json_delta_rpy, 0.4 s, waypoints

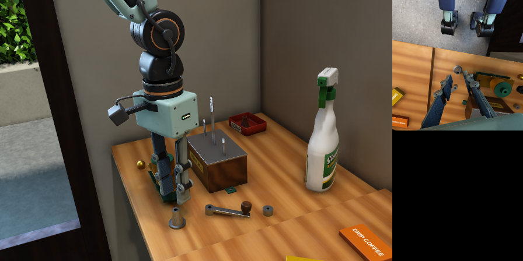R 394 -55 83, -1 0 -100, -32 95 0, 33. Base. Camera 195 -597 466, 38 82 -43, 89 -45 -7

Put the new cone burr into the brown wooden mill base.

{"arm": {"position": {"x": -2.2, "y": 0.9, "z": -37.1}}}
